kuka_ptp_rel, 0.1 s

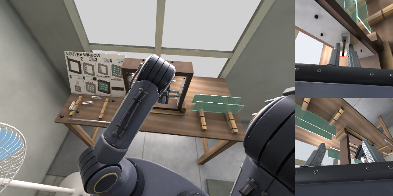R joints -64 39 -109 94 -132 -91 75, 425 -243 377, 22 38 -90, -87 50 0, 81. L joints -29 62 -49 105 -56 -71 -16, 585 67 142, 60 -71 -37, -67 -21 -71, 15. Torso joints 502. Base. Camera 41 31 750, 57 24 -78, 39 -92 0

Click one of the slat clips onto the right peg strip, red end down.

R: PTP_REL {A1 -0.14, A2 0.00, A3 -0.13, A4 0.07, A5 -0.02, A6 0.00, A7 -0.02}
L: PTP_REL {A1 0.28, A2 -0.21, A3 -0.15, A4 0.30, A5 -0.30, A6 -0.36, A7 -0.22}
L: GRIP(0.0)
